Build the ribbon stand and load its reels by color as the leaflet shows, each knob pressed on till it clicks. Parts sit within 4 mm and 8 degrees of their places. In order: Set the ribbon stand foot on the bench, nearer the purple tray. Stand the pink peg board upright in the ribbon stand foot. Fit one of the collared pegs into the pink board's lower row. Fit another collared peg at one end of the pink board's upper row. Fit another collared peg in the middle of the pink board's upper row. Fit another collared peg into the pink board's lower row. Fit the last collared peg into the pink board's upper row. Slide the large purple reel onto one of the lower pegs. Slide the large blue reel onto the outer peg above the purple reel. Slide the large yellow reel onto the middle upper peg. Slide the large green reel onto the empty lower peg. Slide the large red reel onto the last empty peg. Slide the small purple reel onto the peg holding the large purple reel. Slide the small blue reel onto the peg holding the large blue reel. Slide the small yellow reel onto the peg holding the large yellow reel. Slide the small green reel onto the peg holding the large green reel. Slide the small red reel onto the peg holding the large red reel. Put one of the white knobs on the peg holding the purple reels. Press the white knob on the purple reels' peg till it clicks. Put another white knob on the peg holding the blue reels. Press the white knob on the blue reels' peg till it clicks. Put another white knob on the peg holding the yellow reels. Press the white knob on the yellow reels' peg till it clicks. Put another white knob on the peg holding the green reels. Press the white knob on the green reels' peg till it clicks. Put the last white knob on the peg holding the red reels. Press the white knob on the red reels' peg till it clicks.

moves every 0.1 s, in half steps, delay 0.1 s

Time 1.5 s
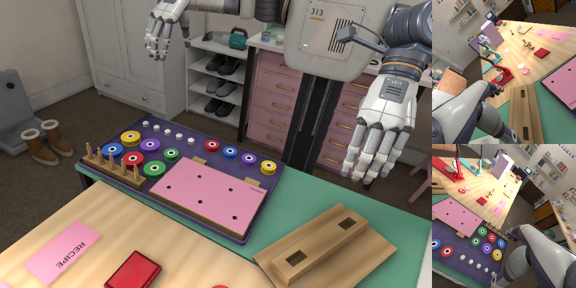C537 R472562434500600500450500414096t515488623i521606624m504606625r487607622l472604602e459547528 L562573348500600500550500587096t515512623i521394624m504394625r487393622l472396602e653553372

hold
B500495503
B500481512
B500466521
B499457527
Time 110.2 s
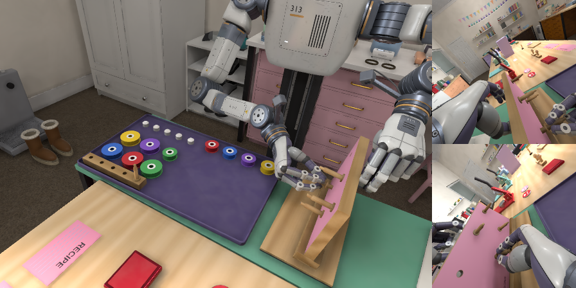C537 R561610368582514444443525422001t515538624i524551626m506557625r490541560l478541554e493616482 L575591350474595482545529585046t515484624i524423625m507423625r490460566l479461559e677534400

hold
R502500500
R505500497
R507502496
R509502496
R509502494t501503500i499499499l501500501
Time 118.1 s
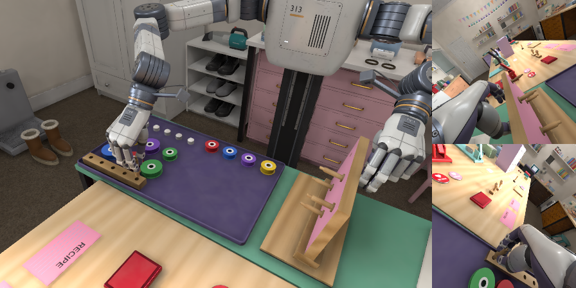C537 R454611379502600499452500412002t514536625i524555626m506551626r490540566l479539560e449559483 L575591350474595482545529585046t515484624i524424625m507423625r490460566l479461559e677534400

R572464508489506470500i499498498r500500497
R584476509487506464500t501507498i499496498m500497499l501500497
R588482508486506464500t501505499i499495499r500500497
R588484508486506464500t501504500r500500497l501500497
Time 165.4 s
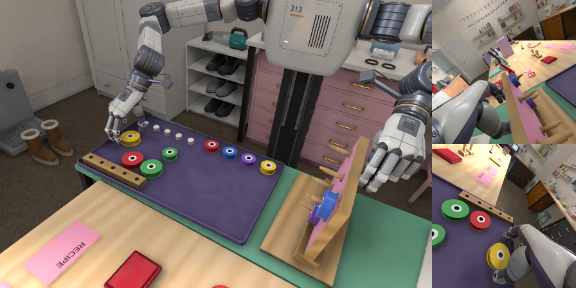C537 R437625424500600500431500427063t515508625i524587626m506586625r490540565l479540559e444567525 L575591350474595482545529585046t515484624i524424625m507423625r490460566l479461559e677534400

R500512500t500499500i500499500m500501500r500500501l500500501
Rt500499500i500501500 Li499499500
Ri500501500
R500500500i500501500
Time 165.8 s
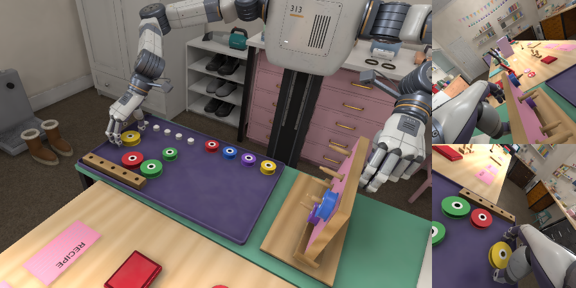C537 R437627424500600500432500427062t515508625i524586626m506586625r490540566l479539560e444568525 L575591350474595482545529585046t515484624i523423625m507423625r490460566l479461559e677534400

hold
Rt500505500i500496500m500495500
Li501499501
Ri500495500m500495500
Rt500504500i500495500m500495500
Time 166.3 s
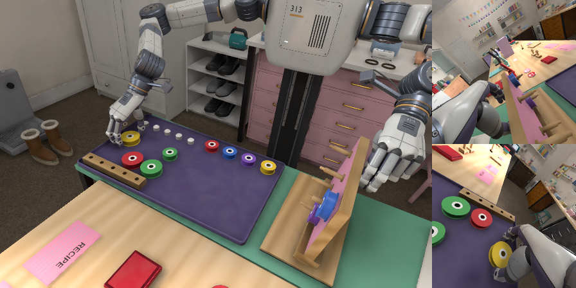C537 R437627424500600500432500427056t515512625i524583626m506582625r490540566l479539560e444568525 L575591350474595482545529585046t515484624i523423625m507423625r490460566l479461559e677534400

Rt500504500i500495500m500495500 Li501500500
Rt500499500i500499500m500501500
Rt500504500i500499500m500499500
Rt500509499i499497499m500497499r500500498l500500498
Rt501513499i499495500m500494499r500500497
Rt501511499l501500497
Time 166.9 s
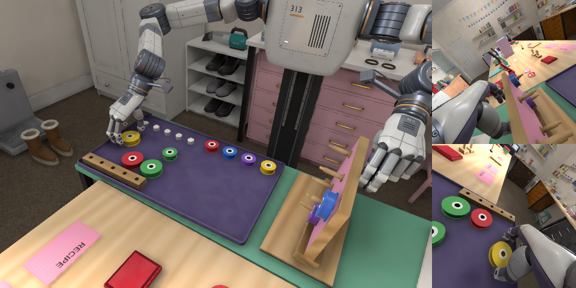C537 R437627424500600500432500427052t515513625i524580625m506580625r490540565l479539559e444568525 L575591350474595482545529585046t515484624i524422626m507423625r490460566l479461559e677534400

Rt501512499i500493500m500493499r500500497
Rr500500497l501501498
R500496500l500500498 Li500501499
R500478500i499494499r500500497l500500498
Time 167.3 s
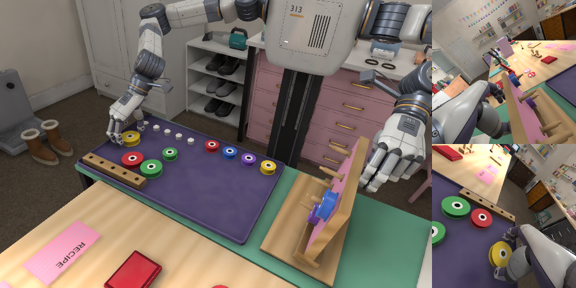C537 R437627424500600500431500427051t515513625i524579626m506580625r490540561l479540556e444568525 L575591350474595482545529585046t515484624i524422626m507423625r490460566l479461559e677534400

R502454500
R517436492499502494500r500501497l500501498
R533432482495502487500
R556448466490504476500e497494478 Li500499501
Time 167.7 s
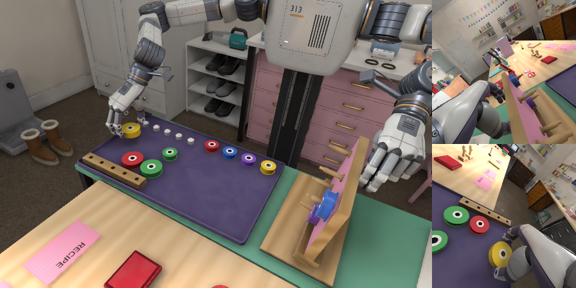C537 R440617423503600499431501428051t515513625i524579625m506580625r490541559l479540554e444566525 L575591350474595482545529585046t515484624i524423625m507423625r490460566l479461559e677534400

R574464456486506468500r499501498l500501498e499502469
R587474451486506464500
R587476451486506464500
R587478451485506462500r500502499
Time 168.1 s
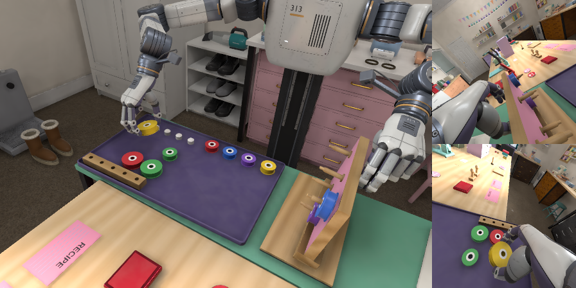C537 R456609414524596489429510430051t515513625i524579625m506580625r490542556l478542552e444566519 L575591350474595482545529585046t515484624i524423626m507423625r490460566l479461559e677534400

R585478451485506462500
R587478451485506462500
R587478451483506463500
R587480451484506465500e512526462
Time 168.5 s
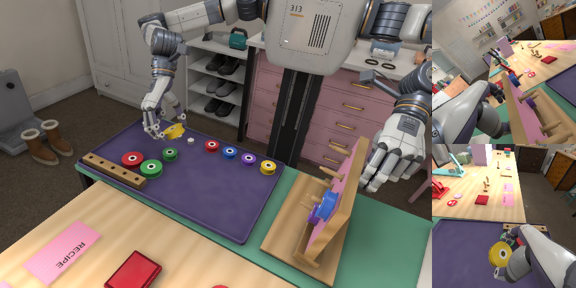C537 R475604403548585478430521431051t515513625i524579625m506580625r490543556l478542551e445571511 L575591350474595482545529585046t515484624i524423626m507423625r490460566l479461559e677534400

R587480451486506464500
R589480451485506462500
R587480451485506462500
R589480451483506463500
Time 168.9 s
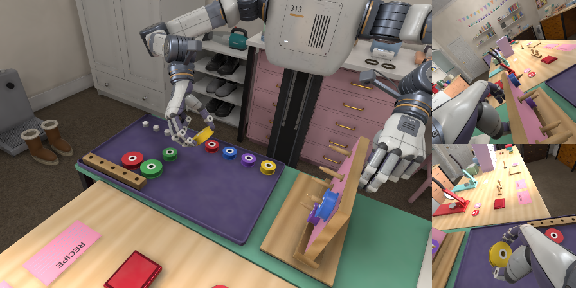C537 R494599392567566467434532432051t515513625i524579625m506580625r490543556l478542551e448578503 L575591350474595482545529585046t515484624i524423626m507423625r490460566l479461559e677534400

R587478451484506465500 Li500501499
R589482451486506464500e537544455
R589480451485506462500e542546453
R589482451483508463500e549550456
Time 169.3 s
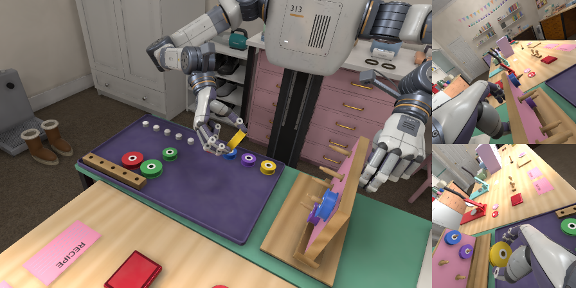C537 R513594382580543458441541430051t515513625i524579625m506580625r490543556l478542551e455587493 L575591350474595482545529585046t515484624i524424625m507423625r490460566l479461559e677534400

R591482450484508465500
R592486452486506466500
R590492452487504470500 Li500499501
R580504455492504481500
